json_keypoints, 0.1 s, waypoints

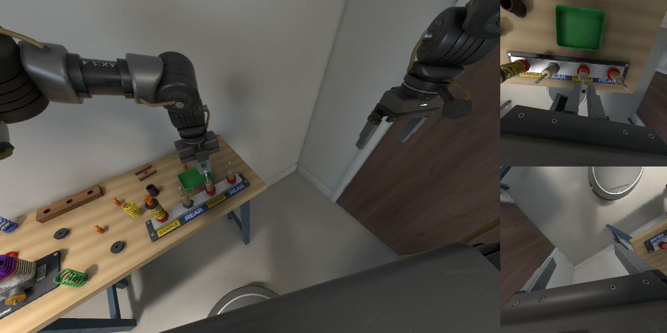R 375 -415 304, 0 0 -100, 0 100 0, 110. L 516 39 158, 0 0 -100, 24 -97 0, 15. Base. Camera 126 -18 583, 64 -16 -75, -23 -97 0
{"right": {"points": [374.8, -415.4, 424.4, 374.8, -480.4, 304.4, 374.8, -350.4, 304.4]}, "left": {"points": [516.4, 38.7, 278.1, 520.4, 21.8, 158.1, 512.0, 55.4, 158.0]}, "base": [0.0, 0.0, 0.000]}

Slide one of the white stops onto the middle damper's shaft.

{"right": {"points": [374.8, -415.5, 424.3, 374.8, -480.5, 304.3, 374.8, -350.5, 304.3]}, "left": {"points": [515.4, 39.1, 228.0, 518.2, 29.1, 108.0, 513.2, 49.0, 108.0]}}
